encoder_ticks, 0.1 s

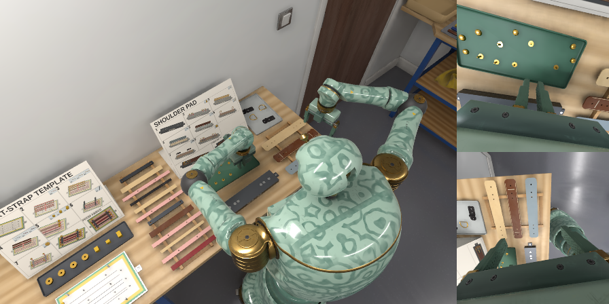R joints 96 65 -82 123 -126 119 -92, 394 -284 245, 0 0 -100, -94 -34 0, 110. L joints 80 13 -93 81 105 -98 107, 480 25 67, 0 1 -100, 12 -99 -1, 15. Torso joints 354. Base. Camera -149 390 1277, 50 -24 -84, -47 -88 -3
3141,2786,1115,3445,613,3400,1002,110,2962,2191,985,2970,3247,939,3261,15,354,0,0,2048

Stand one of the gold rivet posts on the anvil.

3141,2785,1115,3445,613,3401,1002,110,2967,2286,991,3036,3253,936,3232,15,354,0,0,2048
